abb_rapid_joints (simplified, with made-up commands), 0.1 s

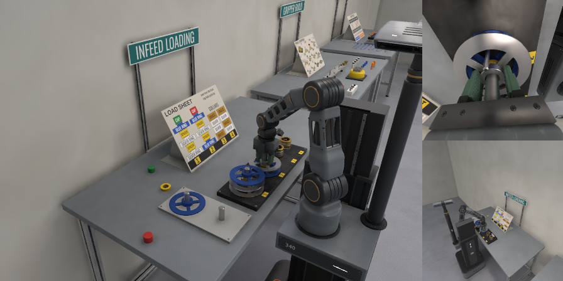R joints 119 6 126 0 48 -119, -107 -298 68, 1 1 -100, 1 100 1, 42. Torso joints 448. Base. Camera 1013 201 824, -72 -50 -48, -57 82 -1
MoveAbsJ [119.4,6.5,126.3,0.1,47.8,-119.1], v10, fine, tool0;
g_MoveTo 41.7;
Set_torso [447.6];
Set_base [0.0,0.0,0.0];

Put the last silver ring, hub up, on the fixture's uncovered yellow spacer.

MoveAbsJ [119.3,6.4,126.2,0.1,47.9,-119.0], v10, fine, tool0;
g_MoveTo 29.9;
Set_base [0.2,0.0,0.0];
